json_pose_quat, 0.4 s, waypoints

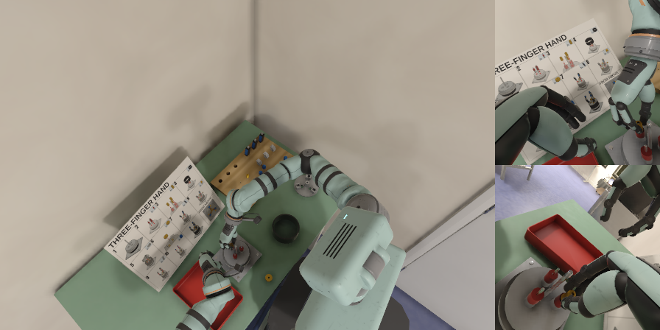R 409 -35 904, -12 0 -99, 14 99 -1, 5, tips 13 29 105, 21 46 106, 5 47 106. L 407 58 982, 2 -41 -91, -99 12 -8, 24, tips 13 -21 104, 18 -58 105, 4 -58 105. Base. Camera 130 259 2086, 30 -44 -85, -84 -54 -1
{"right": {"position": [0.409, -0.035, 0.904], "rotation": [0.062, -0.071, -0.996, 0.003], "gripper": 0.005, "thumb": [0.013, 0.029, 0.105], "index": [0.021, 0.046, 0.106], "middle": [0.005, 0.047, 0.106]}, "left": {"position": [0.407, 0.058, 0.982], "rotation": [0.128, 0.641, -0.739, 0.165], "gripper": 0.024, "thumb": [0.013, -0.021, 0.104], "index": [0.018, -0.058, 0.105], "middle": [0.004, -0.058, 0.105]}, "base": [0.000, 0.000, 0.000]}

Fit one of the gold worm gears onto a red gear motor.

{"right": {"position": [0.409, -0.035, 0.903], "rotation": [0.061, -0.071, -0.996, 0.003], "gripper": 0.013, "thumb": [0.013, 0.025, 0.105], "index": [0.020, 0.052, 0.106], "middle": [0.005, 0.052, 0.106]}, "left": {"index": [0.018, -0.058, 0.106]}}
